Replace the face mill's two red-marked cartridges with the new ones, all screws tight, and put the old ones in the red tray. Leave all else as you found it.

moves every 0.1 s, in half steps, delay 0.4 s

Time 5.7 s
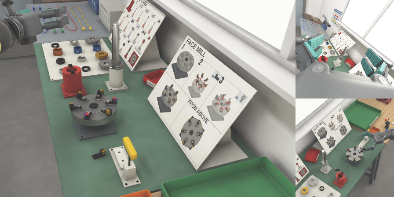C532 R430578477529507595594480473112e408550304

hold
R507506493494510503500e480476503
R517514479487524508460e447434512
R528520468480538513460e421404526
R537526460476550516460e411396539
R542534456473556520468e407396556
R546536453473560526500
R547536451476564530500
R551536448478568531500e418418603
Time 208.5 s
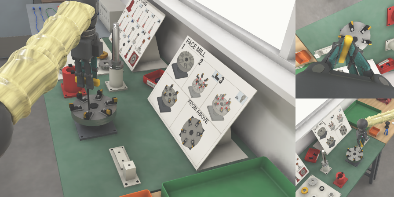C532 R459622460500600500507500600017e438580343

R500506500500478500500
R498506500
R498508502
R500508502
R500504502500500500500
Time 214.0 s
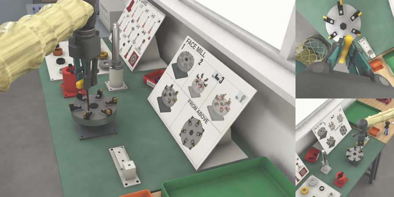C532 R459622460500600501592500461017e432565343

R500502500500398500500
R500502498500400500500
R498498502500400500500e512530502
R498500502500398500500
R500500500498400500500
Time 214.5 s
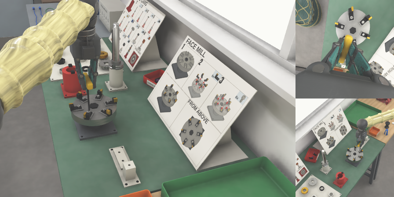C532 R459623460500600501577500564017e435573342

R500500500500400498500
R500498502500400498500
R500500500498400500500
R500500500498400500500e511528505
R498502500500430500500
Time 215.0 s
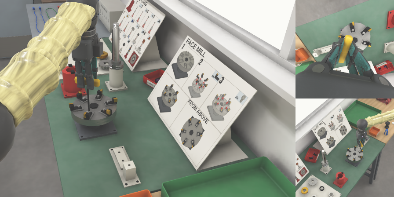C532 R459622460500600501501499600017e438580343

R498506502500472500500
R498506502500494500500
R500508500
R500508500
hold
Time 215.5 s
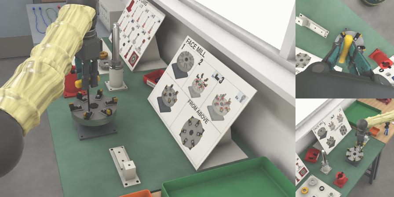C532 R459623460500600500436500577017e440586343

hold
R500504502500544500500
R500504500500588500500
R498504500500602500500
R498504500500604500500
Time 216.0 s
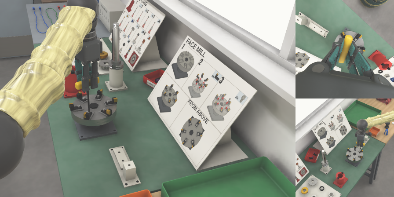C532 R459624460500600500436500577017e440586343

R498504502500602500500e494482499
R498504502500602500500
R498504502500604500500
R498504502502602502500
R500504502502602502500
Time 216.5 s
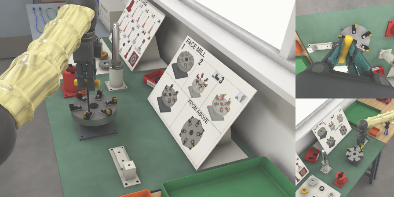C532 R459624460501600500522500598017e438580343

R500504502500602502500e490478501
R501504504500604500500
R499504504500604500500
R500504502502602500500
R500504502502602500500e488476500
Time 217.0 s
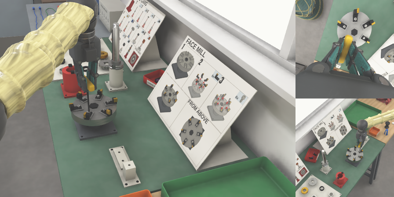C532 R459624460500600500593500537017e435573343

R500504502502604500500
R500504502500602500500
R500504502500602500500
R500504502500606500500
R500504500502606500500e482468505
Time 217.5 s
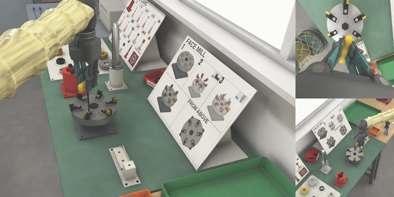C532 R459624460500600500582500442017e432565344

R500504500500608498500
R502504500500608500500
R502504500500606500500
R500504500500606498500e474462514
R498504500498608498500
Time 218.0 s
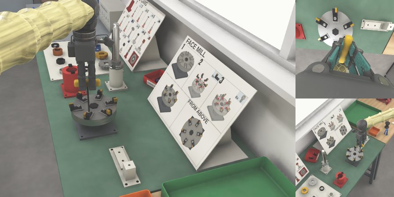C532 R459624460500600501495501400017e426555345

R500504500498608500500
R500504500498606500500
R498502500498590500500
R498496502
R498492502498496500500
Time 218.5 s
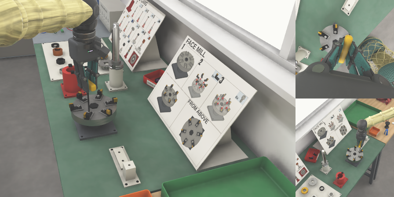C532 R459624460500600501412500453017e419544349

R500488502500470500500
R498492500500450500500
R498496500500422500500
R500500500500400500500e535546477
R500500500500394500500
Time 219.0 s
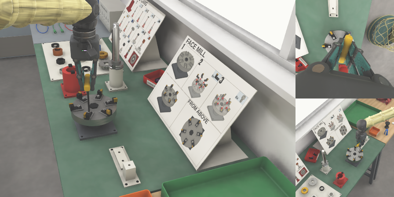C532 R459623460500600500402500480017e415540351

R500500500500394500500
R498500502500394500500
R498500502500394500500
R500500500500394500500
R500500498500396500500
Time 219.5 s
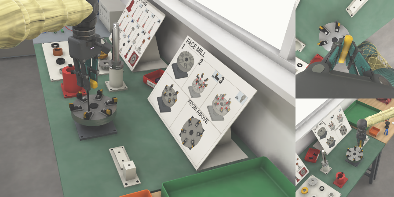C532 R459622460500600500455500411017e423550346

R498500500500394500500
R498500500500394500500e521538495
R500502502500396500500
R500500500500396500500
R500498500500394500500
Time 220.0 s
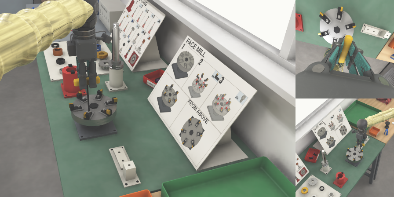C532 R459622460500600501560500420017e429560343

R498500500500394500500
R500502500500398498500e516534500
R500502500498398498500
R500500500498398500500
R498498502500400500500
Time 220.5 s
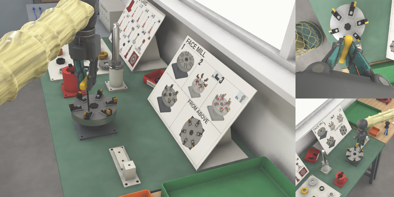C532 R459623460500600501600500499017e434570342

R500500502500400500500
R500500500500400500500
R500500500500400500500e512530502
R500500500500400500500
R500500502498398500500
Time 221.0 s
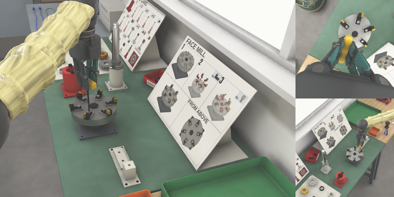C532 R459623460500600501557499582017e437577342

R498500502500400498500
R498500502500400498500
R500502500500426500500
R500504500500468500500
R500506500
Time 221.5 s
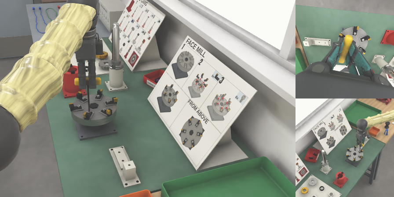C532 R459623460500600501456500590017e440584343

R498508500
R500510500
hold
hold
hold
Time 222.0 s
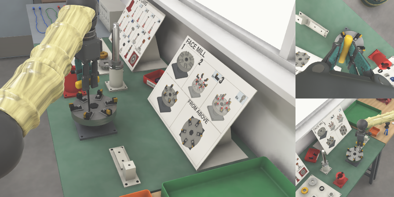C532 R459623460501600501436500577017e440586343

R498504500
R498498500
hold
hold
R498502500
R498504500
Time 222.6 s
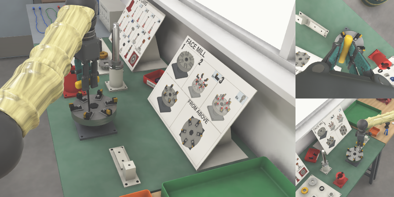C532 R459623460501600501436500577017e440586343

R500506500
R500508502
hold
hold
R500504500500540500500e500502498
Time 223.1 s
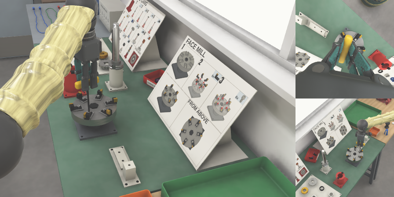C532 R459624460501600501436500577017e440586343

R500504500500580500500
R498504500500594500500
R498504500500596500500
R498504500500596502500
R498504500500594502500e494484499
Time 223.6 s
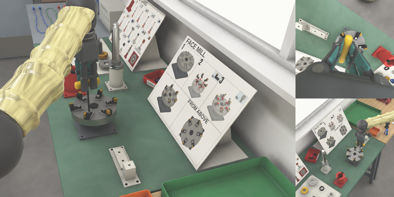C532 R459624460500600500470500595017e440585343

R498504502500596502500
R498504502500596502500
R498504502500594502500
R498504502500594502500
R498504502500596502500e492482501
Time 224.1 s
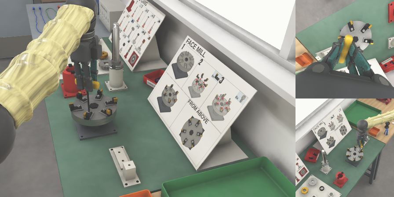C532 R459624460501600500557499582017e438579342

R498504502500596502500
R498504502500596502500
R498504502500594500500
R498504502500596500500
R500504502502596500500e490478501
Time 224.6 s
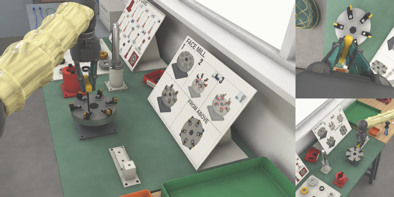C532 R459624460500600500599500515017e435572343

R500504502502594502500
R502504502502596502500
R500504502500596500500
R500504502500594498500
R500504500500594498500
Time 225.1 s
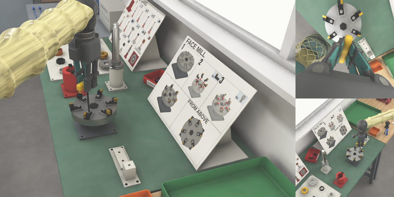C532 R459624460500600500573500431017e432565343

R500504500500594500500e484474504
R500504500500594500500
R500504500500594500500
R500504498500596500500
R500504498500596500500
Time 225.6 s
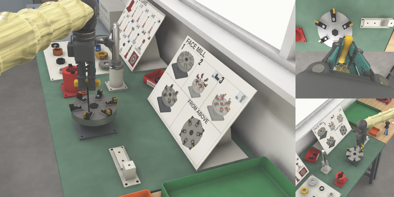C532 R459624460500600500482500402017e427556345

R500504500498596500500
R500504500498592500500
R500500500500480500500
hold
hold
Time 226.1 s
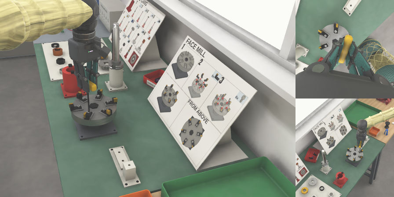C532 R459624460500600501417501445017e420546348

hold
hold
R500500502500506498500
R500498500500514500500
R500492500
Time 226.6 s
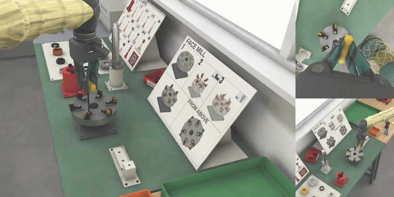C532 R459624460500600502421501438017e421547347

R504486499500504498500
R526480496
R552480484500504500500
R570490453500510500500
R576500422498512500500
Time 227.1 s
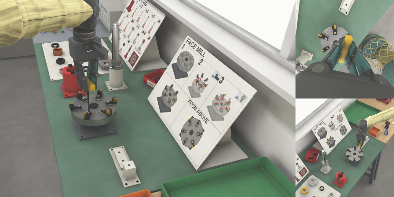C532 R460623460500600501417501444017e420546347

R571508405500512500500e508524440
R567516401500514498500e505526435
R562524398498514498500e501524435
R556526399498512498500
R549528408498510498500
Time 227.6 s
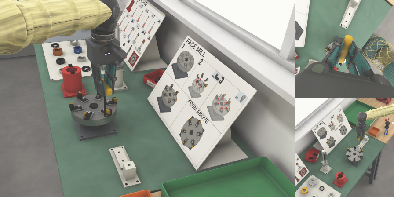C532 R480622442500600501412501452017e421550339

R541530421498510500500
R530532443498508500500
R517528465
R506516485
hold
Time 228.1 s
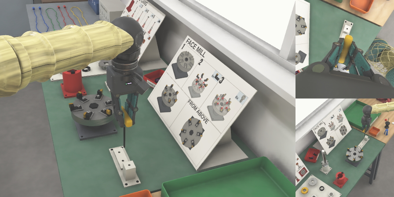C532 R493629418500600500408500461017e421556323

hold
hold
R500500502500502500500
R500502502496502499500
R500504502490502497500
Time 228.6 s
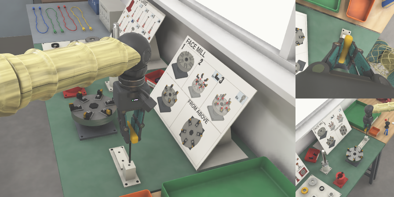C532 R495633414501600500407501462017e422558320

R500506502489502495500
R502508502
R500510500498500500500
R500510500
R498510500
